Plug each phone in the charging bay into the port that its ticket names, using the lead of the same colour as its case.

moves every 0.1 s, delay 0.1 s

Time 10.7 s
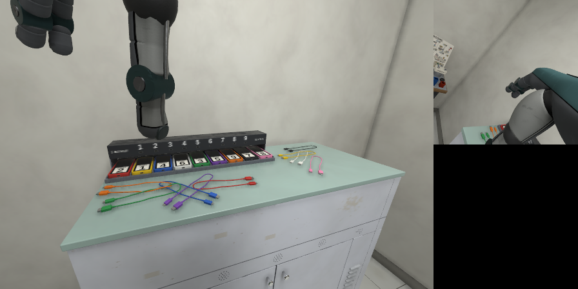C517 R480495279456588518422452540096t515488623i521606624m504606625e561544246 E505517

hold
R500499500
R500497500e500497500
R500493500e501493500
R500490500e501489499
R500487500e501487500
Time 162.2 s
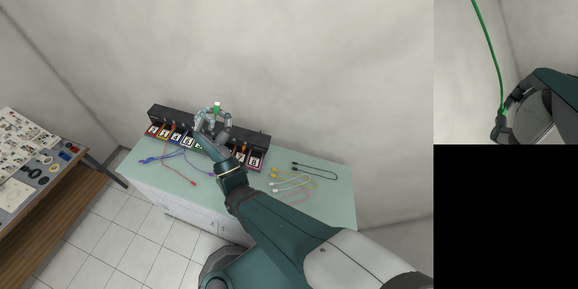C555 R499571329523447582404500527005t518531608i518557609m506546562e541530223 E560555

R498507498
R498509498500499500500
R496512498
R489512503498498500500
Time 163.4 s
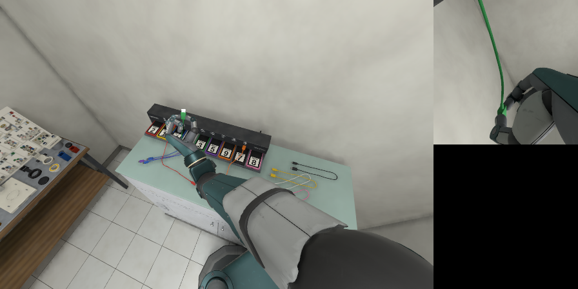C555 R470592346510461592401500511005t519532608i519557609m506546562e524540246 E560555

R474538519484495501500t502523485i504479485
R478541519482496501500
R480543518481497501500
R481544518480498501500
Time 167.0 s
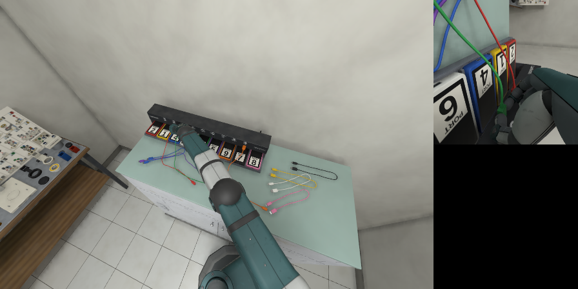C555 R452676402524568569404504529004t519532607i518558609m506545562e508611286 E560555

Rt501517490i504483489
Rt501519488i504481487
Rt501521487i504479486
Rt501522486i505478485
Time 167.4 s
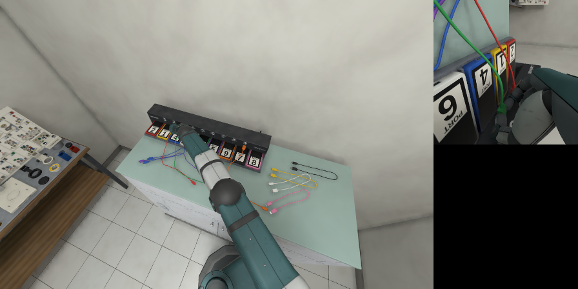C555 R452676402524568569404504529004t520532607i519558609m506545563e508611286 E560555

hold
R502501501t501522487
R503501502
R504502503
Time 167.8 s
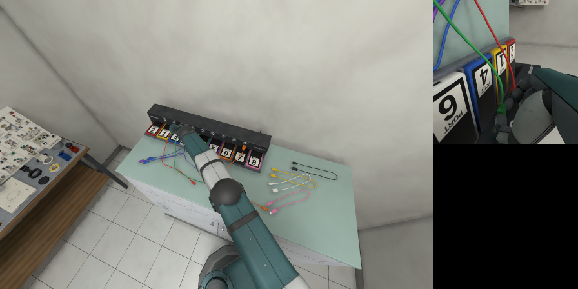C555 R452676402524568569404504529004t519532608i518558609m506545563e508611286 E560555

R504502505500501500500
R505502506t501521487i504479486
R505502507
R504502506
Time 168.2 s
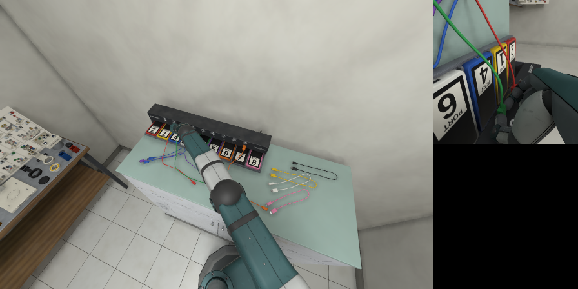C555 R453676404524568569405504529004t519532607i519558609m506545563e508614286 E560555

R504502505
R504502506500501500500
R505502507
hold
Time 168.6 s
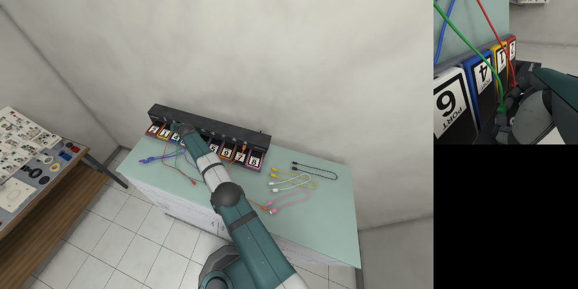C555 R453676405525568569405505530004t520532607i519558609m506545563e508619287 E560555

hold
hold
R503502503
R502502501t499516492i502483490
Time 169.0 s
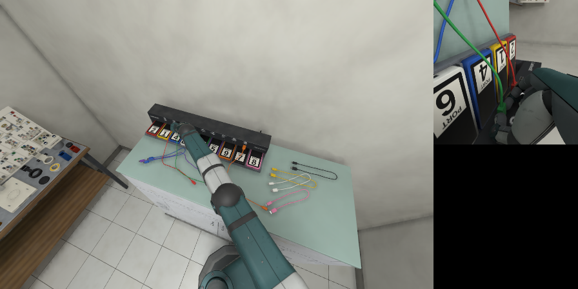C555 R453676405525568569405504530004t521532607i519558609m506545563e509618287 E560555

R502502500t500506497i501494497
R503502501500500500500t500499500i500501500
R503502501t500496502i499503500
Rt500493502i499504500
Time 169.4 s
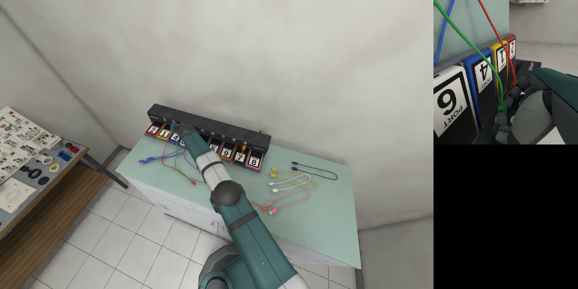C555 R453676404524568569405504530007t520531607i519561609m506545563e508615286 E560555

Rt498495500i498507499m500499505
R499500499t498499498i499506498m500498507
Rt498501499i499504499m500499507
R498499498t498496499i499505499m500500506
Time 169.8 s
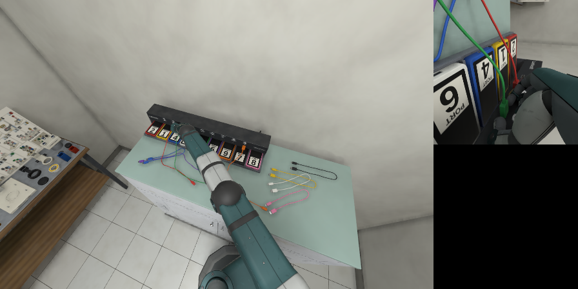C555 R453676404524568569405504530013t519527607i518568608m506543569e508615286 E560555

R497494495t497486505i498515507m500501504
R496488491500499500500t496482512i498516512
R496483487t497485512m500500502
R497480483499499501500t498492507i500506505
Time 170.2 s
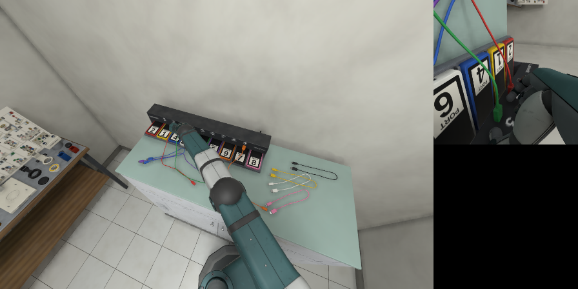C555 R451672401523568569404504528040t515510617i515585619m506544574e507605285 E560555

R503481476496503505500t498497502i500502502
R512485469492508509500t499499501
R522493462487514515500t502500500
R530501458484520519500t502500500
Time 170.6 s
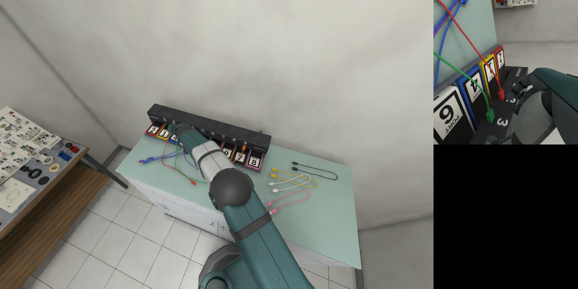C555 R456667388521578560408495539043t514507620i515587621m506543574e510583280 E560555

R534506457483523521500
R535507457483523520500
R535508456483524520500
R535508457484525520500
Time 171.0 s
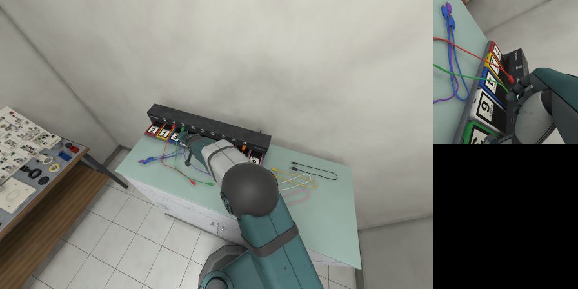C555 R469670368510594534430483569043t515507620i515587621m506543574e516566273 E560555

R535508457484525520500
R534507458485525519500
R534508458485526519500
R534508457486526519500
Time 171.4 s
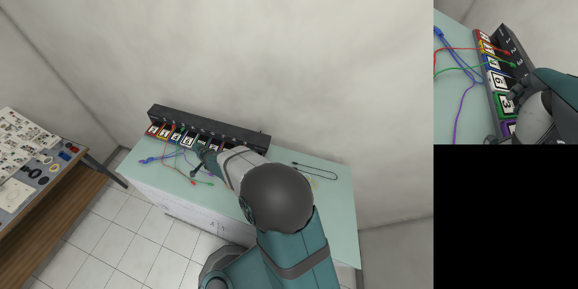C555 R482673349490599513465484592043t515507620i515587621m506543574e522556267 E560555

R533508457486526518500
R533508458487527518500
R533508458487528518500
R532507459488527517500
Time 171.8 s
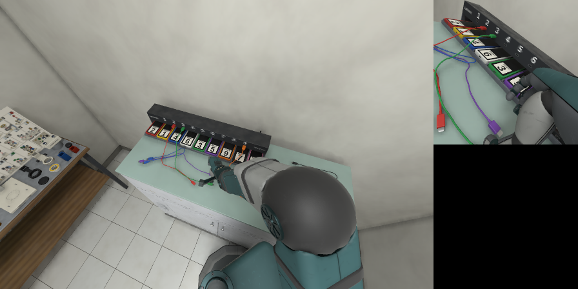C555 R495676330466594504506498600043t515507620i515587621m506543574e528549262 E560555

R526506466490522514500
R519505476493516510500
R510503488496509505500
hold
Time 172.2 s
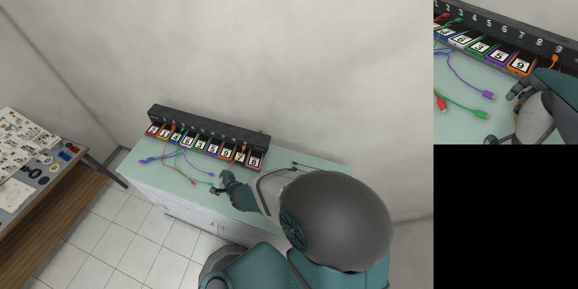C555 R502677319453588504529511595043t515507620i515587621m506543574e531547260 E560555

hold
hold
R492507502500498500500
R482514503500496500500
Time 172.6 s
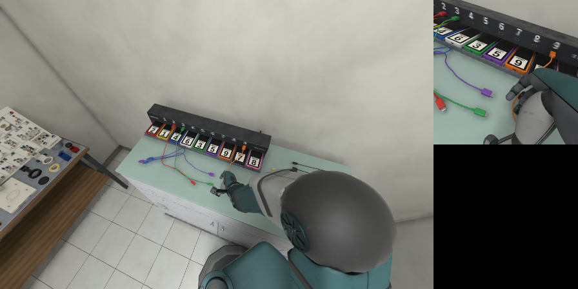C555 R501679320453588504529511595043t515507620i515587621m506543574e530548261 E560555

R474520504500495500500
R473523504500495500500
R482523502500496500500
R492520501
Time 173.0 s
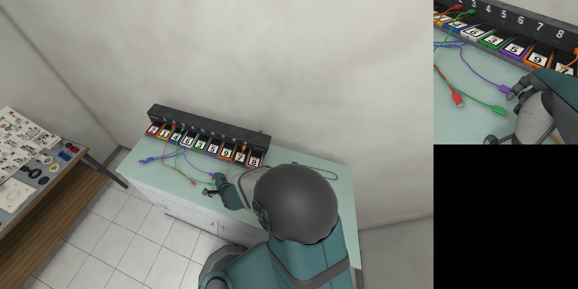C555 R492688321453588500522512597043t515507620i515587621m506543574e524555268 E560555

R498515500
R499510500t500502497i500498496
R499507499501500500500t500503500i500497500
R498507497t500509499i500491500m500500497
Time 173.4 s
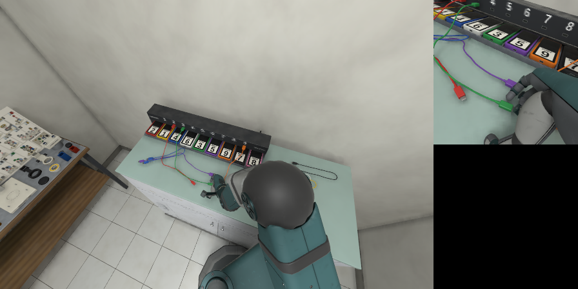C555 R491692322453588501521510597041t515509618i516585618m506543574e522559271 E560555

R498507496501499501500t501516497i501484498
R496510496501499501500t501516496i501483497m500500497
R495510495501499501500t501514496i501484496m500500497
R496509496502499501500t501507498i500494499m500500497
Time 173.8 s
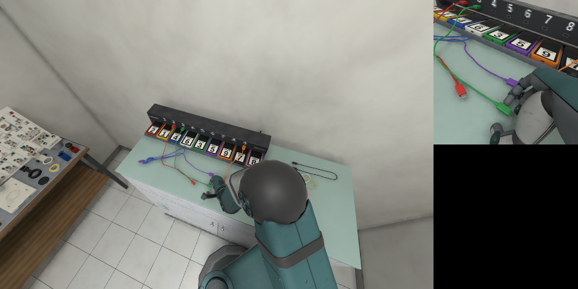C555 R490694321451587504520507598014t516526615i517567615m506543571e521562272 E560555

R497508497502499501500t500505497i500496498m500500497
R498507501t499503494i500499492
R499507503501500500500t499500495i500502493m500499500
R500504503t498499496i500501496m500500504
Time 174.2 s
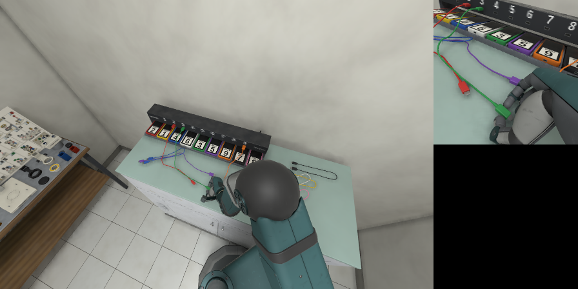C555 R490696321451587506520505598007t518531608i518563607m506543568e520564274 E560555

R501502502501500500500t498491498i499508500m500500506
R501501503t498493499i499505501
R501501503502500500500t499494499i499505501
R501501503502499500500t500499500i500501501
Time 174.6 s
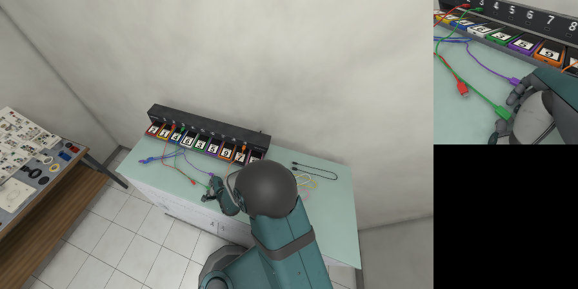C555 R490696323450587507519503598017t517524606i517568607m506543574e520565274 E560555

R501502502502499500500t500505499i500497500m500500499
R501502503502500500500t501511497i501492497m500500497
R501502503t501516495i502487495
R501501503t501514495i502488495m500500497
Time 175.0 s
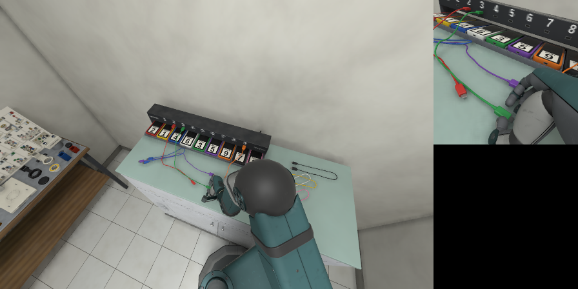C555 R490696324451586509519500598004t518533603i519561604m507543571e520566275 E560555

R501500503t501510497m500500497
R501500503t501507498i501493498m500500497
Rt501505498i501494498m500500497
R500501502t501509497i502491497m500500497
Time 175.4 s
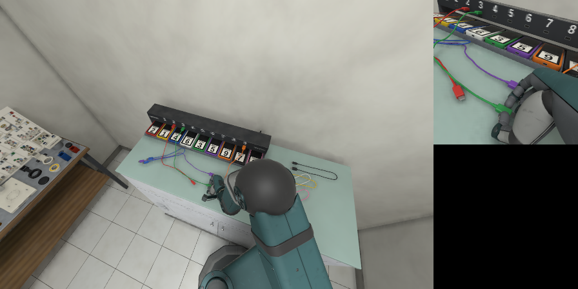C555 R490696325451587509519500598001t518535604i519560605m507543568e520566275 E560555

Rt501511495i502490496m500500497
R500500501m500500497
R500498500t501514493i502488494m500501498
R500494500i502487494m500501498
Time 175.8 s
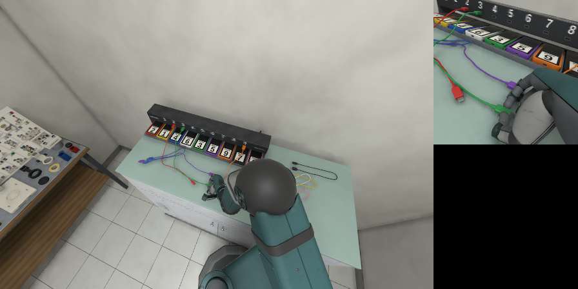C555 R490696325451587509519500598001t518536605i521559606m507544564e520566275 E560555

R500488500t500510495i499490495
R498486500t501506498i495494497m500501498
R492492502500498500500t502505498m500501499
R488500505i500494496
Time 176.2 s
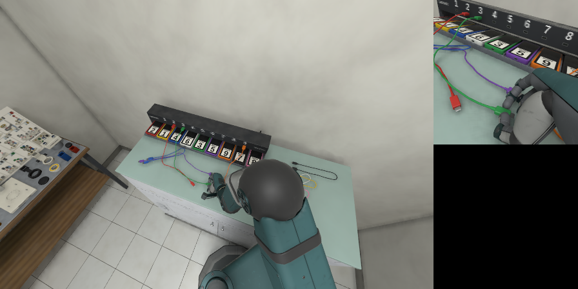C555 R489692325451587509518500598001t517536606i519559607m507545562e521562273 E560555

R491507504500498500500t502506497
R496511501
R499511499
R500508500t501505498i500496498
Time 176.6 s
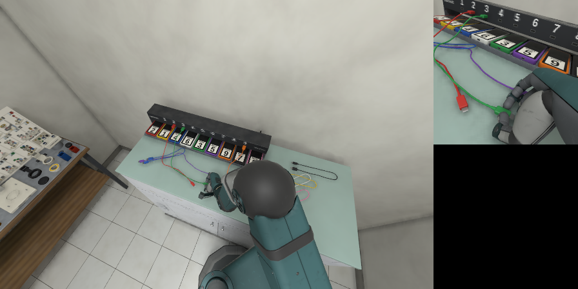C555 R486695326451587508517500599002t518535606i519559607m507545562e519566275 E560555

Rt500502499i500499499
R500504500500499499500t499499500i500501500
R500502500499492491500
R500501501498485484500
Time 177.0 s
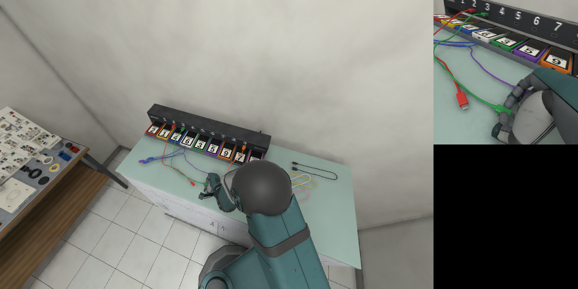C555 R487696326455589506512499599003t519534605i519560606m507545562e519566275 E560555

R499500501499480480500i500500501
R499500500501477479500t499500501
R499500500503474479500
R499500500505473480500
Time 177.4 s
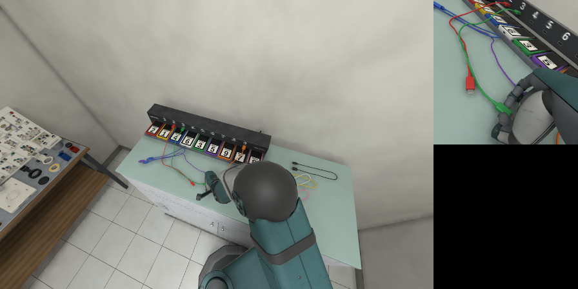C555 R488696326483599497479499598003t518534605i519560607m507545562e519563272 E560555

R498500500507472480500t499500501
R498500500509471481500
R498501499510472482500
R498501499512473483500
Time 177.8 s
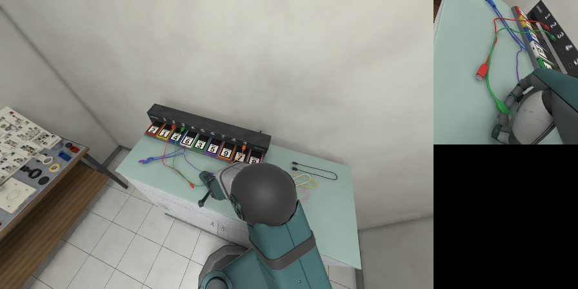C555 R488696327510599508441499581004t518534606i519560607m507545562e517562271 E560555

R499501499514474485500i500499500
R499502499516475486500
R499502498517477487500
R500502498517480489500
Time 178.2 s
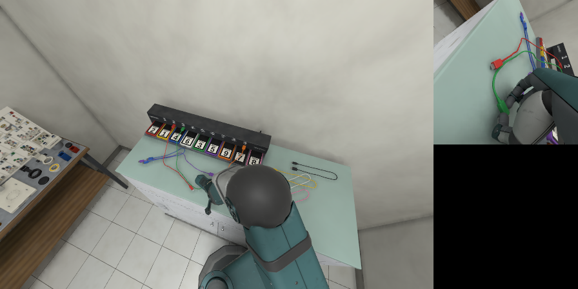C555 R488695328523590536416499554003t517534606i519560607m507545562e515563271 E560555

R500502499518483490500i501499500
R500502499519484491500
R501502499520486492500
R501503498519489494500
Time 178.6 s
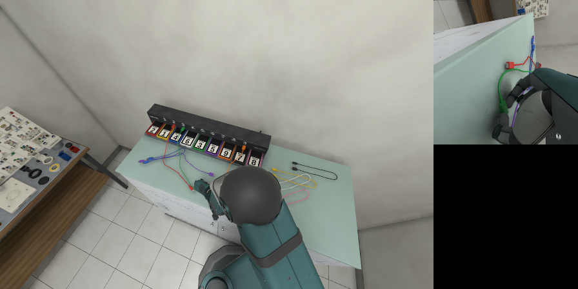C555 R488695328522573564405500533003t517534606i519560607m507545562e513567273 E560555

R501502499512494496500t500501500i500499501
hold
hold
R501502500500500500500t501501499
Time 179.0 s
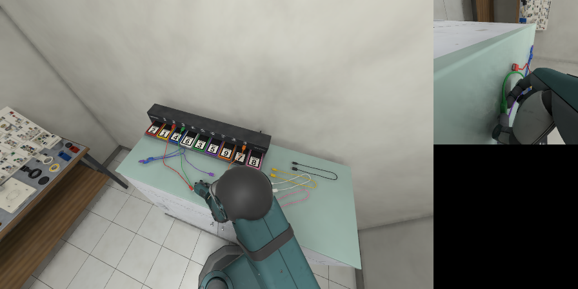C555 R488694329520565573404500527003t517534607i519559607m507545562e512570274 E560555

R500500500
Ri499500500
hold
hold
Rt501499499i500502500
